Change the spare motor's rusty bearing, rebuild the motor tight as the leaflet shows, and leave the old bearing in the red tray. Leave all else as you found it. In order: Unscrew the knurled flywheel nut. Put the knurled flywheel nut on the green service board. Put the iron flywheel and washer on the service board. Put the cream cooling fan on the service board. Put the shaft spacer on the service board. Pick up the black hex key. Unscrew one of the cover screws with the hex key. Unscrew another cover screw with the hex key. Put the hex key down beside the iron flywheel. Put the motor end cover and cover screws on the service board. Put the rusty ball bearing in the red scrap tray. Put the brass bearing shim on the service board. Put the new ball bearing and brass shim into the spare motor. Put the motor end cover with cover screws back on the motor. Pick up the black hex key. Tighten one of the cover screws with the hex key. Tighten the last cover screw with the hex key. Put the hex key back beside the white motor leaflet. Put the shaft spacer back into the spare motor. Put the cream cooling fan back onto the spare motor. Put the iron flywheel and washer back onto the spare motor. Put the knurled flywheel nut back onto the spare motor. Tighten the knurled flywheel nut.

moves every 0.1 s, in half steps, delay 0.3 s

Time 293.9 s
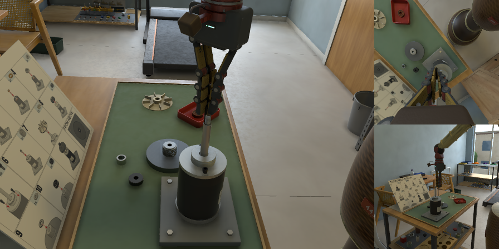C535 R514578380500600500588500452003e604454386

R496498499500378500500
R497496497500380500500
R498496493502380501500
R498496493500378503500
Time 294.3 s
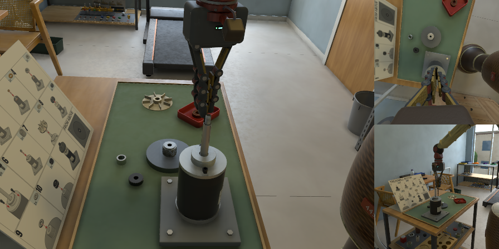C535 R512578380500600500592500539003e603455386

R501496493500378500500
R502496494500378500500
R502498494500378500500
R505498494500388500500
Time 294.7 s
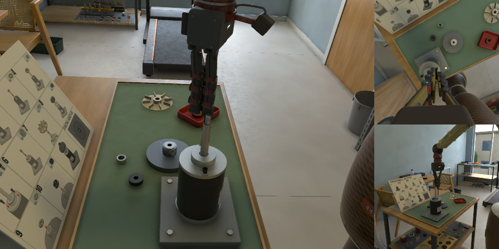C535 R511578379500600500528500596003e602455385

R503504497500444500500
R503508500500502500500
R502508501500518500500
hold
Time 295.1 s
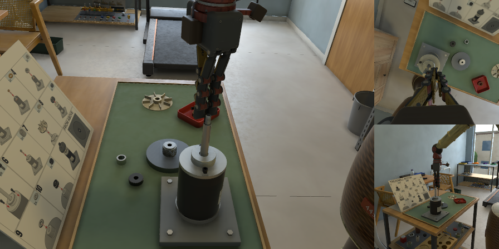C535 R511578378500600500449500586003e602455385

hold
R502500504499552502500
R501500506499602502500
R502500507500622500500
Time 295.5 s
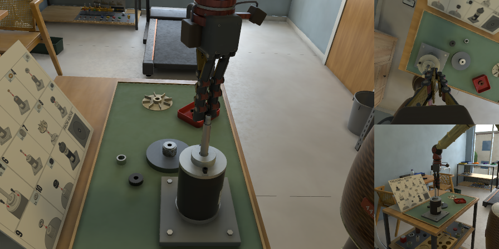C535 R511580378500600500456500590003e601456385

R504500508498622499500
R507500508498624499500
R508500506500624500500
R509500505500624500500
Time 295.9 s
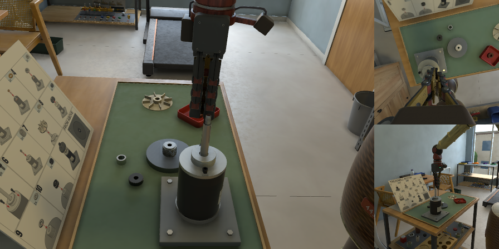C535 R511580379500600500512500599003e601456385

R510500503500624500500
R510500503498624499500
R512500502498624499500
R511500499498624499500
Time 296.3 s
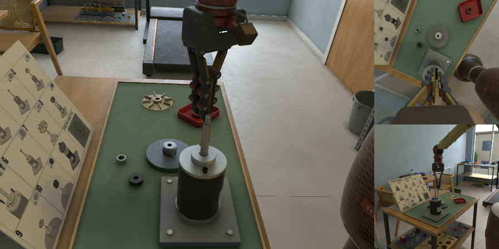C535 R512580380500600500585500553003e602456386

R511500496500624500500
R509500495500624500500
R508498496498612499500
R504492498498556499500
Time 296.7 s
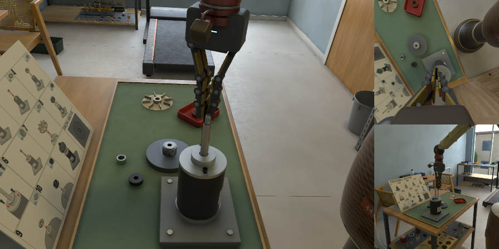C535 R513580380500600500594500466003e603455386

R503486500498490499500
R500486503500432500500
R499490504499396502500
R496496505500382500500
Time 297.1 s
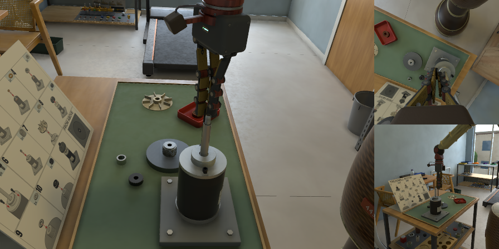C535 R514580380500600500550500413003e604455386

R493496505500378500500
R493498502500378500500
R496498499500378500500
R497498497502378501500
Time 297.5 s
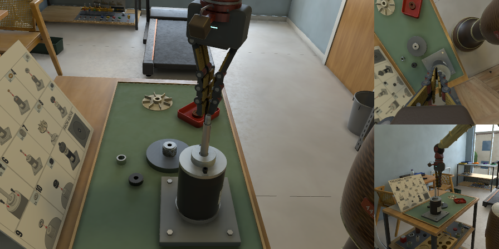C535 R514578380500600500596500472003e604455386

R497496497500378503500
R498496496500378500500
R499496494500380500500
R498496493500380500500
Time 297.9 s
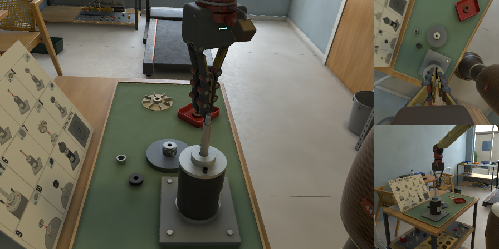C535 R512579380500600500581500558003e603455386

R501496493500378500500
R503496493502378501500
R505498494502388501500
R505504497500444500500
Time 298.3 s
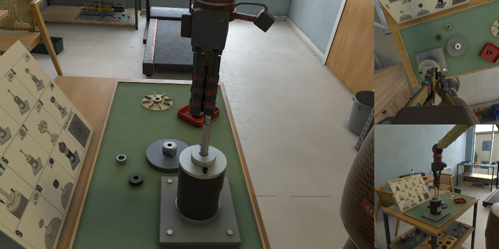C535 R511578379500600500506500600003e602455385

R502510501500510500500
R499508504500568500500
R499506507500604500500
R501506508499620502500
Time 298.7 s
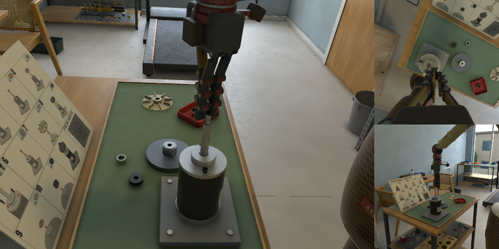C535 R512579378500600500451500587003e602456385

R502506510499624502500
R505506509499624502500
R508506509500624500500
R511506506500624500500
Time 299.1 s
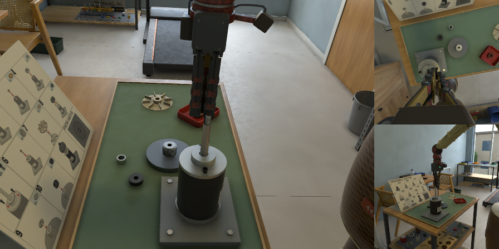C535 R511579379500600500522500597003e601456385

R512506504500624500500
R512506504501624498500
R512506502500626497500
R513506500498626499500
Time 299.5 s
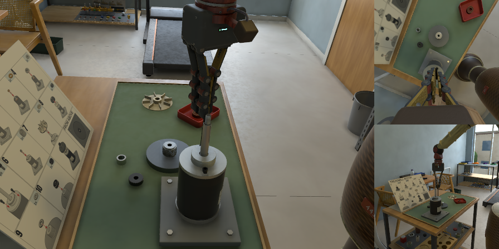C535 R512579380499600499590501543003e602456386

R513506497498624499500
R511506496498624499500
R509506495500612497500
R507500495500556497500
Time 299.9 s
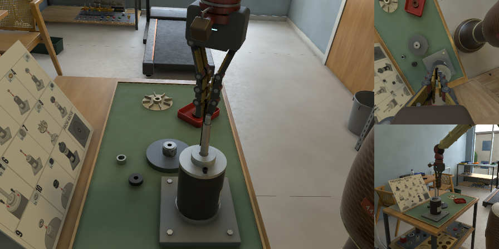C535 R513579380499600500590501456003e603455386

R504494501498492499500
R499490504500434500500
R498492506500398500500
R496494505500382500500
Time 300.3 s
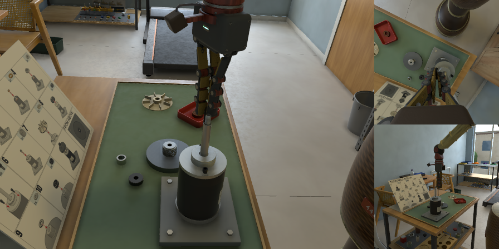C535 R514579379500600500552500415003e604455386

R495496503500378500500
R496496502500378500500
R496498499500378500500
R497498497500378500500
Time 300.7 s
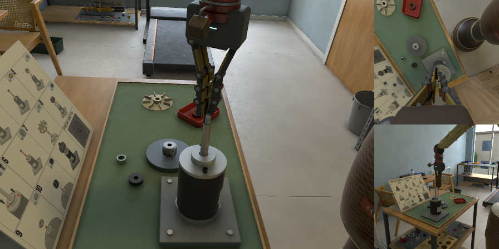C535 R513578380500600500596500472003e604455386

R497498497500378500500
R497496495499378502500
R498496493499378502500
R501496493502378501500
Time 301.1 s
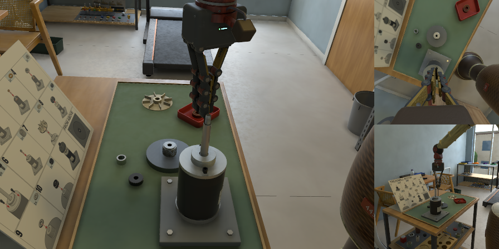C535 R512579380500600500587500548003e602455386

R502496494502378501500
R502496494500380500500
R505498494500390500500
R503504497500444500500
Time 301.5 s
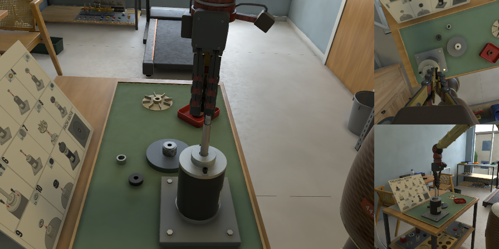C535 R511579379500600500505500600003e602455385

R503510500500502500500
R502506501500518500500
R502506501
hold
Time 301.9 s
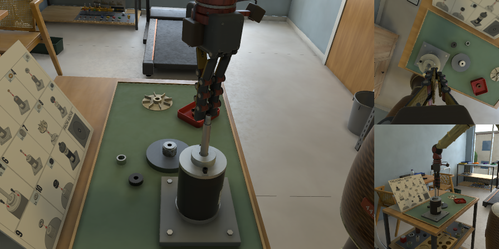C535 R512579378500600500449500586003e602456385

hold
R503496500
R504486501499506502500
R503486503499530502500
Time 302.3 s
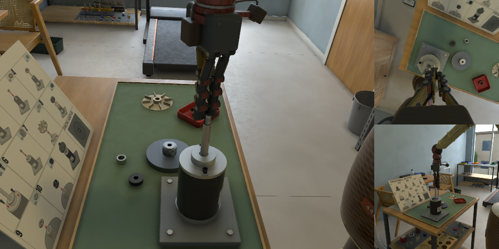C535 R511579378500600500456500590003e601456385

R503490505500556500500
R502494507500568500500
R501496506500566500500
R500502503500542500500
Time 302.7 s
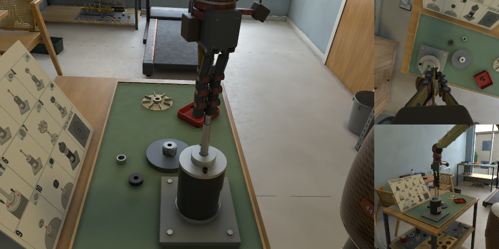C535 R511578378500600499464501593003e602455385

R502506501
hold
hold
hold
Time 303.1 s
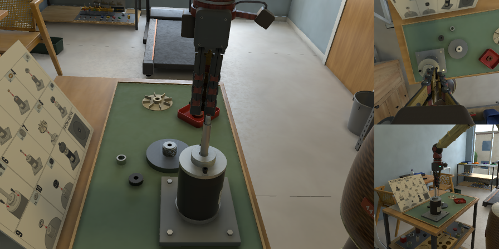C535 R511578379500600500507500600003e602455385

hold
R503496500500494500500
R503496497500464500500
R503496497500430500500
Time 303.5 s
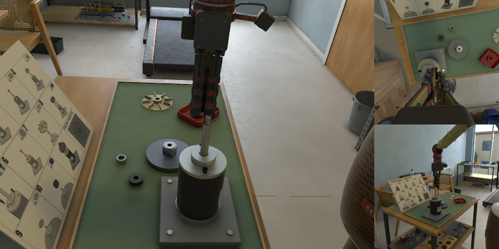C535 R511579379500600500507500600003e602456385

R504496495500412500500
R504496495500416500500
R504496498502446501500
hold
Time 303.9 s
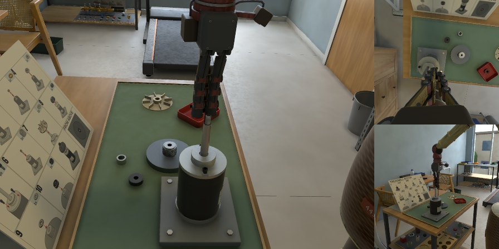C535 R511579378500600500472500596003e602456385

hold
hold
hold
hold
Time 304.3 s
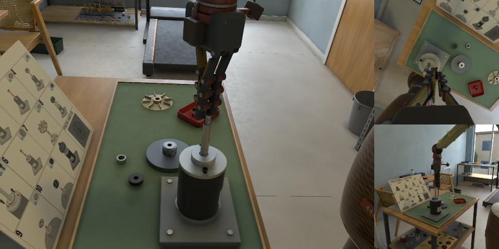C535 R512579378500600500443500582003e602455385

hold
R502498501
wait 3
R500500503498544499500
R501502506498590499500
R499502507500610500500
R502500507500612500500
